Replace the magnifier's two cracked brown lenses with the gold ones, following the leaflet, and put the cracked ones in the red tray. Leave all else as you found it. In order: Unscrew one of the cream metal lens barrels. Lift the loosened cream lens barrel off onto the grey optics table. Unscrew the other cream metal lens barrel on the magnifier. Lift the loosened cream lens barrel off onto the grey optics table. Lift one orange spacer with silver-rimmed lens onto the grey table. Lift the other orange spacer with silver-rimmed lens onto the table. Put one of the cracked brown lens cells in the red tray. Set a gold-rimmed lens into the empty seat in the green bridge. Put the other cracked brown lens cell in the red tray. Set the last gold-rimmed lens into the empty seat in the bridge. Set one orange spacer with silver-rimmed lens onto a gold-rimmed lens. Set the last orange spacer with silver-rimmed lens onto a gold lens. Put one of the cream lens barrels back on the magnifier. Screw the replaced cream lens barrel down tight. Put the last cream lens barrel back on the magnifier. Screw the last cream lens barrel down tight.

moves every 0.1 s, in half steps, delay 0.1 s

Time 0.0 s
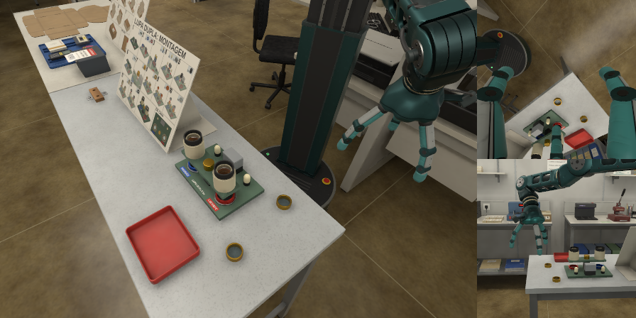C546 R576593346500600500444500417148t500416653i573542653m427542653e567515394

hold
R500494500
R500480500e500480500
R500464500e500464500
R498454501e500452500
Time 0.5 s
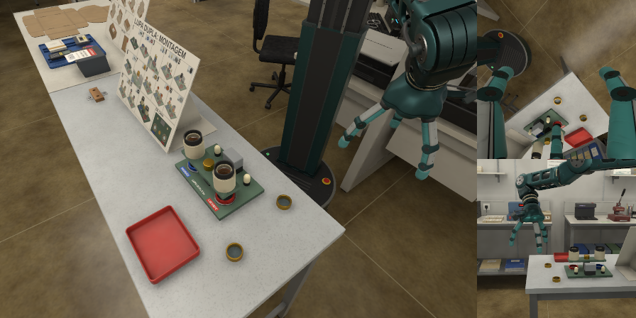C546 R576589346500600500444500417148t500416653i573542653m427542653e567511394

R499452503e500452500
R500456500e500456500
R500472500e501474502
R500488500e501490502
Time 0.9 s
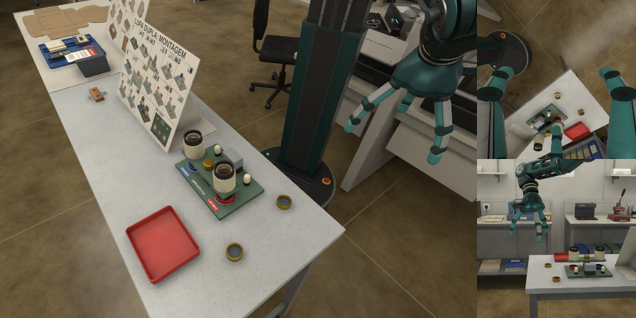C546 R576580346500600500444500417148t500416653i573542653m427542653e567502394

hold
hold
hold
hold
B502500501
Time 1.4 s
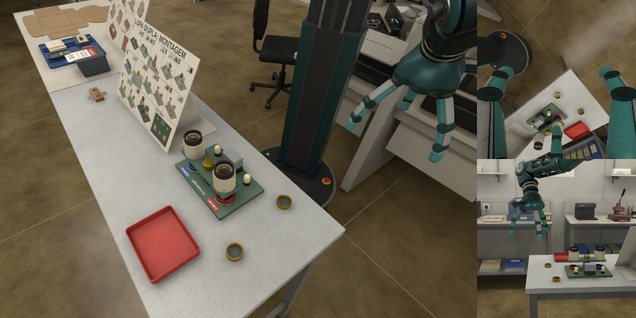C546 R576580346500600500444500417148t500416653i573542653m427542653e567502394

B511500506
B526500515
B537501522
R494508487 B539501523
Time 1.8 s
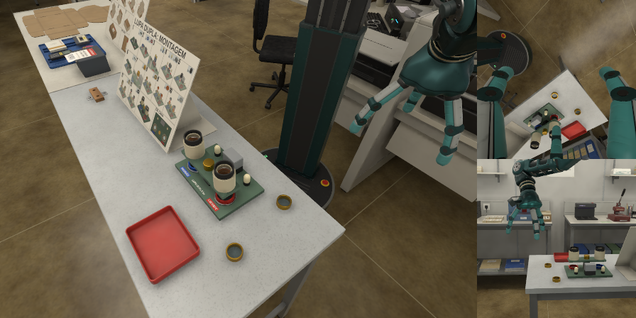C546 R577579339500600500447499415148t500416653i573542653m427542653e566502386

B530500516
B514500507
R506492515
hold
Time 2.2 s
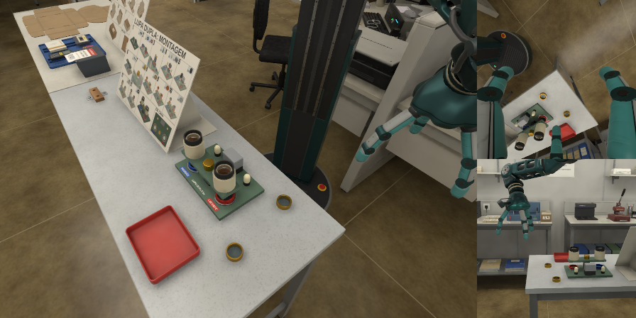C546 R576581329500600501450501414148t500416653i573542653m427542653e565502379

hold
hold
hold
hold
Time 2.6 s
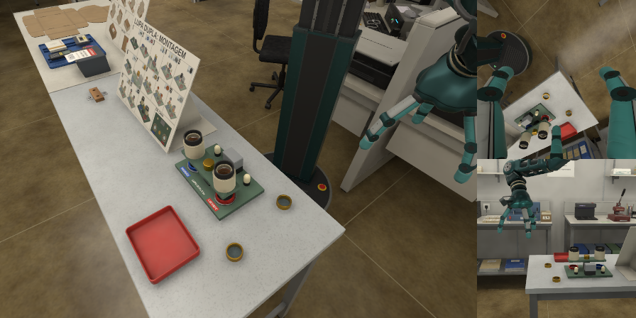C546 R577580332500600500450500413148t500416653i573542653m427542653e565502379

hold
hold
R503494510
Rt500503500i498499500m502499500
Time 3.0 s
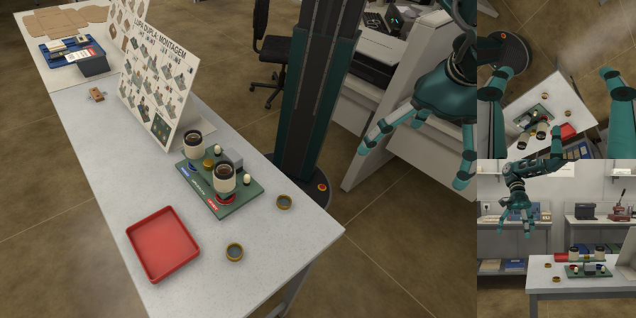C546 R577580332500600500450500413148t500416653i573542653m427542653e565502379

R493500488496496498500t500508500i493496500m507496500
R484502472491492496500t500512500i490494500m510494500
R470500457480484493500t500510500i491495500m509495500
R460496447472476491500t500508500i491495500m509495500e474526506
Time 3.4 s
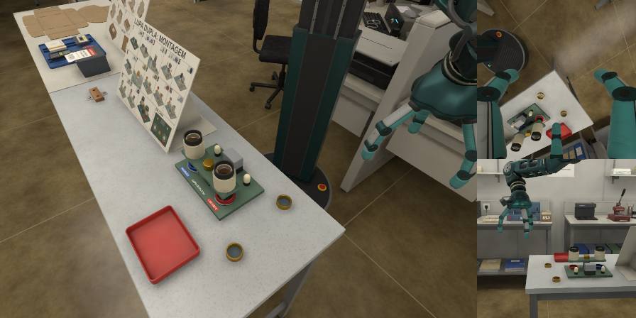C546 R574580326503600492456495411128t500428653i563536653m437536653e562504379

R453492449468472493500t500505500i491495500m509495500e470518501
R450492451469470495500t500505500i491495500m509495500e470524508
R447490450467468496500t500506500i491495500m509495500e469524507
R438496451467462499500t500507500i491495500m509495500e464508505
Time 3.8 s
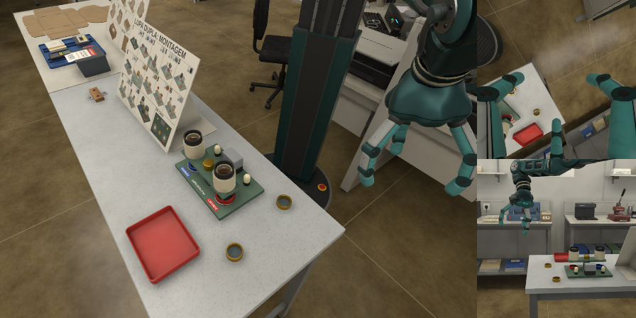C546 R563578315512595471476475406107t500435653i552530653m448530653e556510380

R427492448463456501500t500508500i490494500m510494500e456466500
R421496461465452504500t500508500i490494500m510494500e456488500
R421496477470452508500t500508500i496498500m504498500e459538513
R424504489474452511500t500508500i496497500m504497500
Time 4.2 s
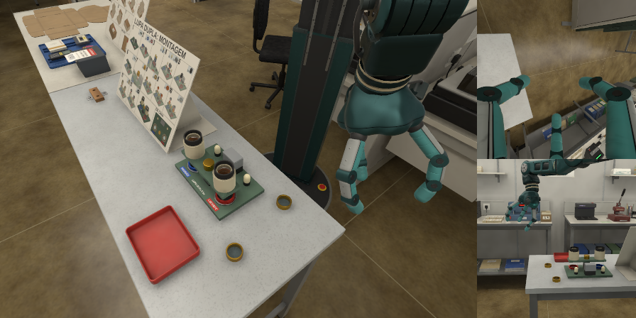C546 R547577306524586455509452413084t500445653i542524653m458524653e546510381

R418510502478448513500t500508500i497498500m503498500
R408518517481442518500t500500499
R405528535485440523500t500510498i485491496m515491496
R408534549492444521500t500504500i499499500m501499500
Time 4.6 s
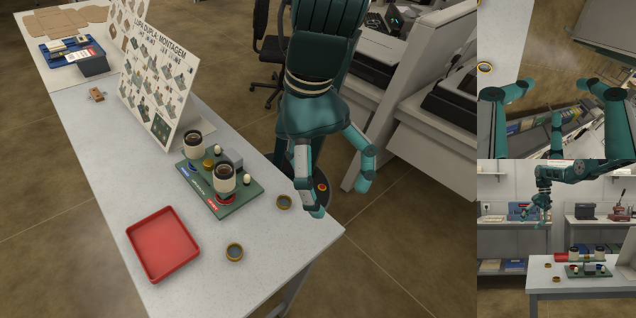C546 R528580309533583455549444433071t500452652i536521652m464521652e537522387

R416536559498448520500t500508500i493496499m507496499
R422538565502452522500t500500501i506504501m494504501
R430540569506456522500t500499500
R434540574509460520500
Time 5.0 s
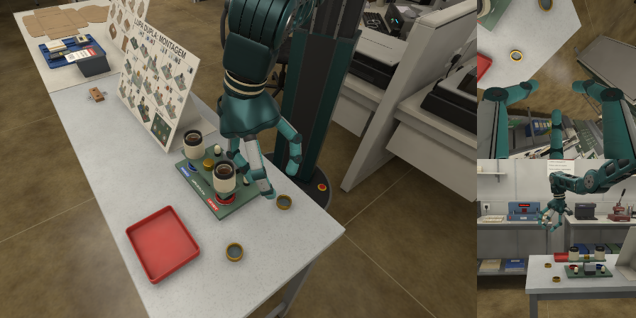C546 R511589323534588468577454456067t500457652i536521652m464521652e531533395

R438538576512462516500
R440538580514464515500
R445534576515468514500
R454530571515472514500
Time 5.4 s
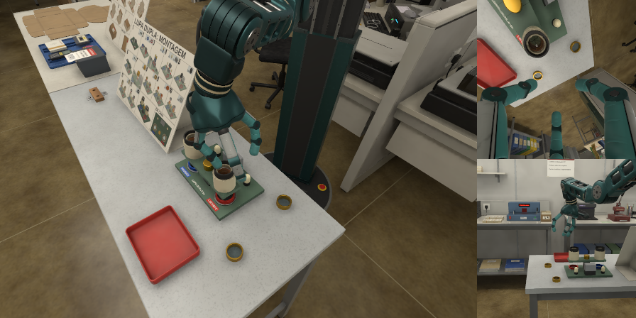C546 R497597341530594486591467475071t500456652i538522652m462522652e527542403

R465524555513480511500
R478516538509486507500
R487508522505492504500
R494504510
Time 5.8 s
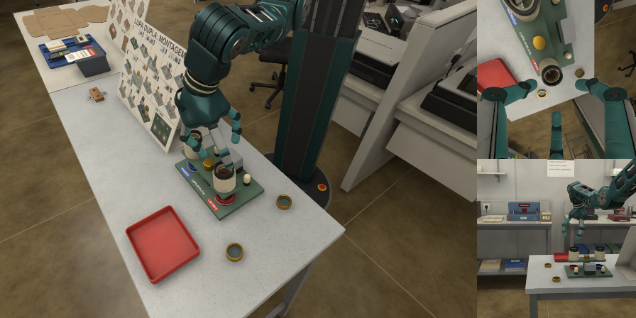C546 R491601350526597495595474484071t500456652i538522652m462522652e527547407

hold
hold
R504508502
R506520506501500497500
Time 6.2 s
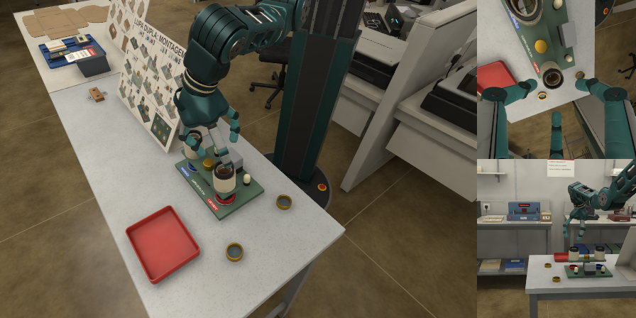C546 R491601351525597496595474484071t500456652i538522652m462522652e527547407

R506544503
R504564500499500498500
R502576499499502498500
R500576500500508500500
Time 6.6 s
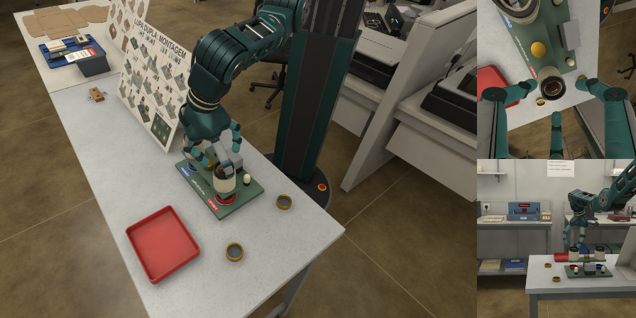C546 R492614351527596496595472484071t500456652i538522652m462522652e527547407

R500558500498520501500
R501538502498536501500
R501518502500558500500
R502504503500578500500
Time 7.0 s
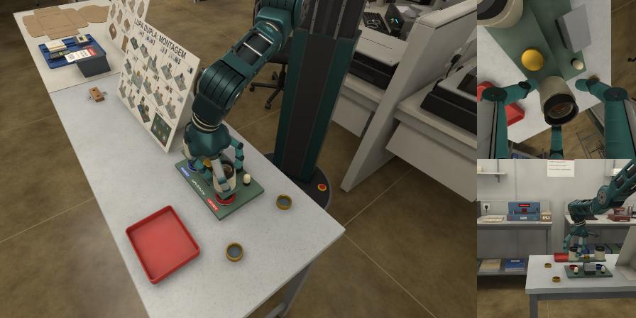C546 R493623351524596486583472453071t500456652i538522652m462522652e525544405

R502500503500594500500
R505502504500604500500
R505500504502610499500
R504500502502610499500
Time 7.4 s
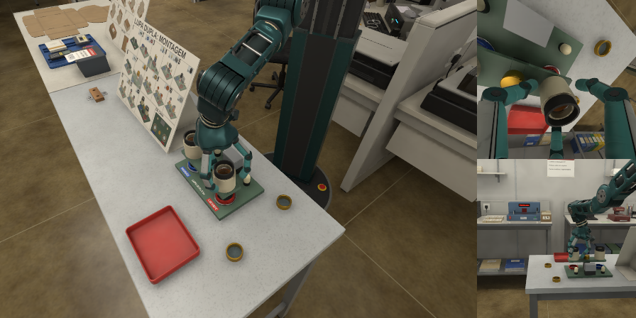C546 R493624351510596474535472411071t500456652i538522652m462522652e525544405

R503498501500610500500
R504498500500610500500
R503500498500610500500
R503500498500610500500
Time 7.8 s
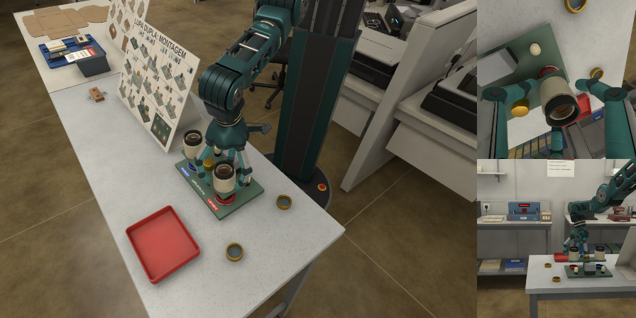C546 R493624351487596475458472414071t500456652i538522652m462522652e525543405

R502500499499612498500
R501500497499610498500
R500498496499610498500
R500498496500610500500
